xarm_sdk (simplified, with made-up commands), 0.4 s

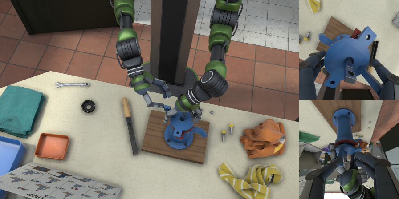R 520 31 281, 17 75 -64, -98 22 0, 30, tips 0 -24 145, 12 22 146, -12 23 147. L 557 113 216, 11 -7 -99, 38 -92 11, 111, tips 0 64 146, 12 -64 147, -12 -64 146. Camera 1038 64 1277, -45 -8 -89, -18 98 1
right.set_servo_cartesian([520.2, 31.4, 280.6, 179.9, 49.9, -102.8])
right.set_gripper_position(201)
right.move_thumb(0.0, -24.4, 145.0)
right.move_index(11.5, 22.4, 146.3)
right.move_middle(-11.5, 22.7, 146.9)
left.set_servo_cartesian([557.3, 112.6, 216.1, 173.6, -4.2, 22.8])
left.set_gripper_position(748)
left.move_thumb(0.0, 64.4, 145.5)
left.move_index(11.5, -63.6, 146.5)
left.move_middle(-11.5, -63.6, 146.5)

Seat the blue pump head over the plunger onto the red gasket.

right.set_servo_cartesian([520.4, 31.6, 280.6, 179.9, 49.9, -102.8])
right.set_gripper_position(197)
right.move_thumb(0.0, -23.6, 146.0)
right.move_index(11.5, 22.5, 146.2)
right.move_middle(-11.5, 22.8, 146.8)
left.set_servo_cartesian([559.0, 115.1, 220.6, 181.1, -3.2, 21.0])
left.set_gripper_position(745)
left.move_thumb(0.0, 64.2, 145.6)
left.move_index(11.5, -63.2, 146.6)
left.move_middle(-11.5, -63.7, 146.6)
